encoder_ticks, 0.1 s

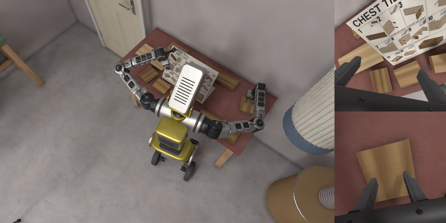R joints 63 53 -61 70 75 -93 6, 502 -398 63, -4 2 -100, -12 99 3, 50. L joints 93 67 -64 123 83 -97 0, 428 269 297, 47 0 -88, -71 -59 -38, 110. Torso joints 396. Base. Camera -485 -196 1580, 38 20 -90, 44 -90 -2
2768,2653,1352,2849,2899,989,2116,50,3103,2809,1316,3453,2993,944,2053,110,396,0,0,2048

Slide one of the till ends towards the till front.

2771,2649,1350,2839,2890,995,2104,50,3102,2809,1316,3453,2993,945,2053,110,396,0,0,2048
